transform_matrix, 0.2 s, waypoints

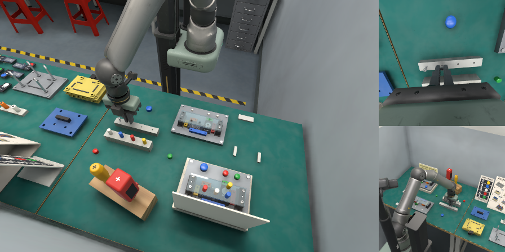R -120 -510 875, 0 0 -100, 100 -1 0, 8. Base. Camera 184 -849 1440, -11 55 -83, 97 26 4
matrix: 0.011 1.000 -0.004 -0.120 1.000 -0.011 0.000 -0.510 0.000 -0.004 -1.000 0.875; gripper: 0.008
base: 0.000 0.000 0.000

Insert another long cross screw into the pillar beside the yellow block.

matrix: 0.013 1.000 -0.002 -0.120 1.000 -0.013 -0.001 -0.510 -0.001 -0.002 -1.000 0.881; gripper: 0.000
